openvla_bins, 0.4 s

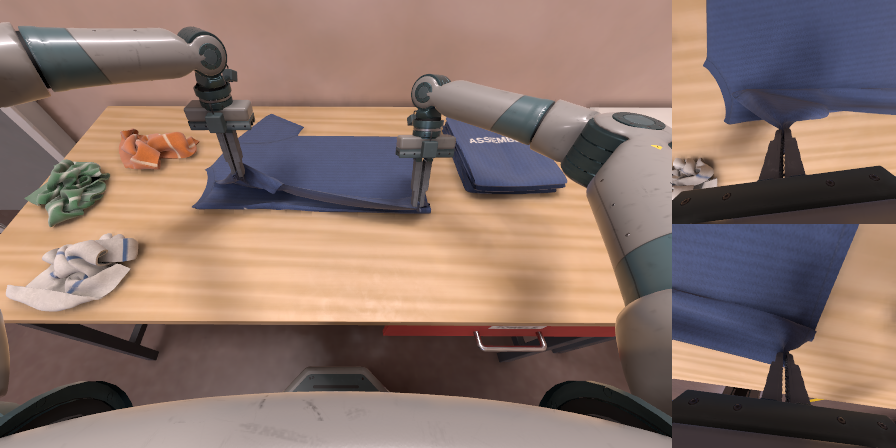R 215 -60 718, 1 90 43, 100 -1 0, 6. L -246 -134 684, 0 70 72, 100 0 0, 3. Base. Head 0 55. Camera 1428, 0 -57 -82

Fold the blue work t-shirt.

128 139 112 121 128 128 14 128 145 93 112 128 128 1 128 128 128 128 128
